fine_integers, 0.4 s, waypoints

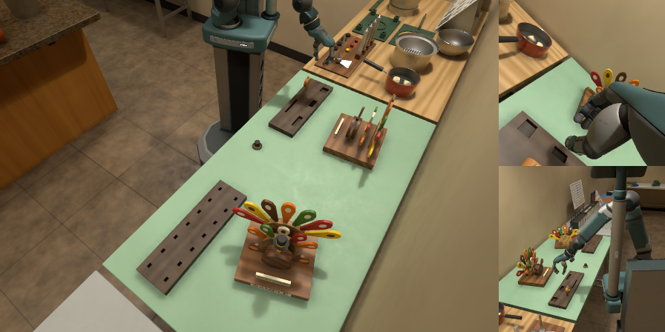R 186 456 202, 0 1 -100, 30 95 1, 24, tips 15 28 124, 21 66 125, 4 66 126. Base. Camera 1332 483 920, -58 -17 -80, -29 96 1
18603,45620,20206,-4811,-31020,-184,2353,1548,2765,12433,2142,6601,12521,381,6635,12564,0,0,0

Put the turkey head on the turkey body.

17420,41747,15324,-5008,-30869,-112,2431,1553,2724,12432,2140,6596,12528,386,6680,12572,2,0,5
